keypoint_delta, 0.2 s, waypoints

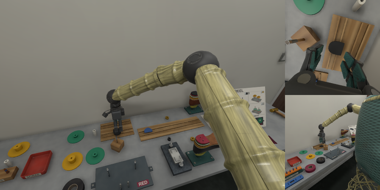R -162 650 624, 0 100 -1, -22 1 98, 64. Base. Camera 737, 0 54 84, 100 0 0

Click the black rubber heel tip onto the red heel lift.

R487508505504501503497500502 B500500500
